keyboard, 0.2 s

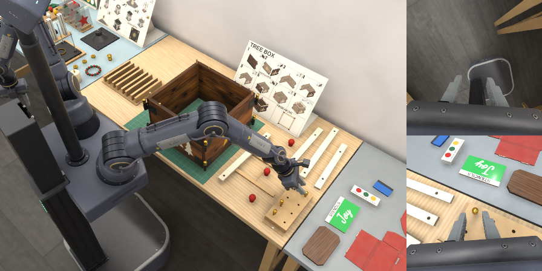R 395 1223 767, 61 79 -12, -19 0 -98, 30. L -784 1150 1137, 0 100 0, 94 0 33, 46. Base. Camera 1313, 1 77 64, 100 -1 0

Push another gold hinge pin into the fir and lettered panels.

R> w1
